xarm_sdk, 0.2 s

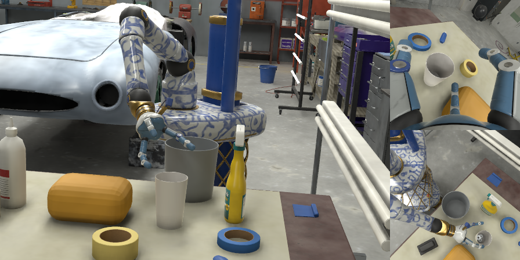R 525 512 949, 30 89 -35, 95 -32 1, 123, tips 0 -90 144, 51 29 147, -52 30 147. Camera 1453 1730 1380, -63 -74 -24, -77 64 6
arm.set_servo_cartesian([525.3, 511.6, 949.1, 179.0, -69.3, 72.4])
arm.set_gripper_position(735)
arm.move_thumb(0.0, -89.7, 143.5)
arm.move_index(50.7, 29.1, 146.7)
arm.move_middle(-52.1, 29.8, 146.7)

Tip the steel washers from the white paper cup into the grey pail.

arm.set_servo_cartesian([525.5, 511.2, 949.3, 178.7, -69.3, 72.5])
arm.set_gripper_position(732)
arm.move_thumb(0.0, -89.4, 143.6)
arm.move_index(50.4, 29.0, 146.7)
arm.move_middle(-51.9, 29.7, 146.7)
